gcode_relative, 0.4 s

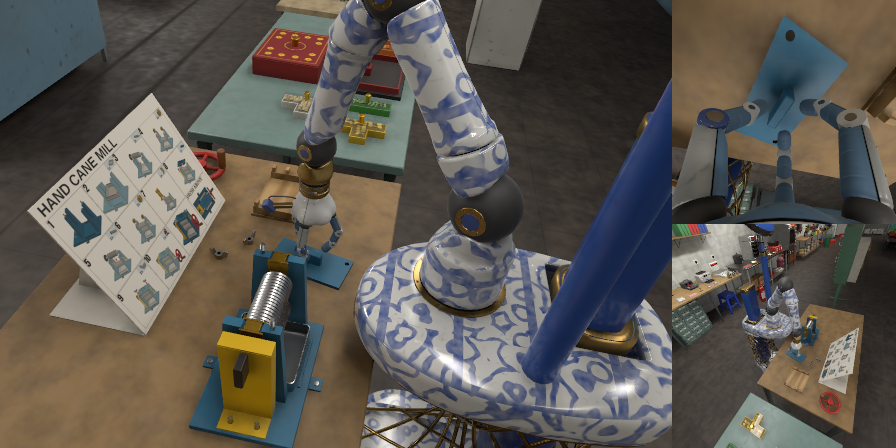R 349 -142 47, -1 0 -100, -21 -98 0, 42, tips 0 -29 147, 25 15 146, -25 15 146. Base. Camera 208 660 807, 9 -76 -65, -98 -18 8

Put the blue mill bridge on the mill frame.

G91 G1 X0.2 Y0.1 Z-15.8
